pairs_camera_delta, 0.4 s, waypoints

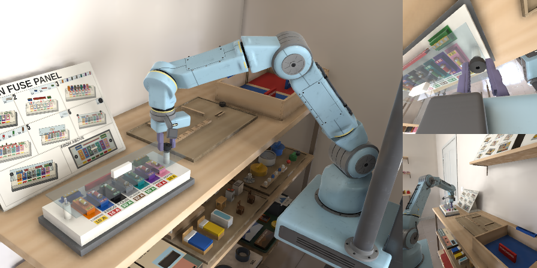R -109 33 1139, -5 89 46, 84 -21 50, 26. Base. Camera 677, 5 -88 -47

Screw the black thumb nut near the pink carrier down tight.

position x=-1 y=-5 z=+11 rotation rx=-2.8 ry=+47.5 rz=+25.1 grip=-26 | base forward=+0 left=+0 turn_left=+0.0
